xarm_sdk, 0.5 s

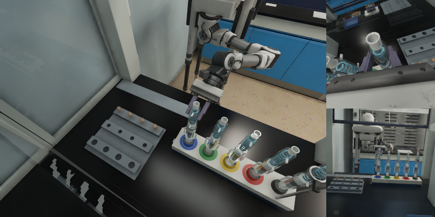R 837 175 345, 84 -8 -53, -9 -100 0, 37. Base. Camera 1169 265 862, -47 -32 -82, -51 86 -4
arm.set_servo_cartesian([836.6, 175.3, 344.9, -179.6, -58.0, -5.6])
arm.set_gripper_position(288)
base.move(0.0, 0.0, 0.0)

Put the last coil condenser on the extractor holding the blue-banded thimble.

arm.set_servo_cartesian([836.4, 175.2, 323.5, -180.1, -57.6, -5.1])
arm.set_gripper_position(243)
base.move(-0.2, 0.1, 0.0)
